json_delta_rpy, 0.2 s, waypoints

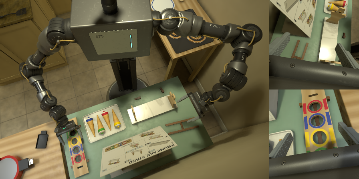R 523 -358 72, 73 23 -64, 29 -96 0, 110. L 446 333 286, 19 -68 -71, -96 -27 0, 110. Base. Camera 642 73 1149, -37 0 -93, 8 100 -3

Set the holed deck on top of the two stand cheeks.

{"right": {"position": {"x": 0.1, "y": -7.5, "z": -2.9}, "rotation": {"roll": -0.1, "pitch": 0.0, "yaw": -0.6}}, "left": {"position": {"x": 0.0, "y": 0.3, "z": -0.2}, "rotation": {"roll": -0.9, "pitch": -0.1, "yaw": -0.1}}, "base": {"forward": -0.3, "left": 0.0, "turn_left": 0.0}}
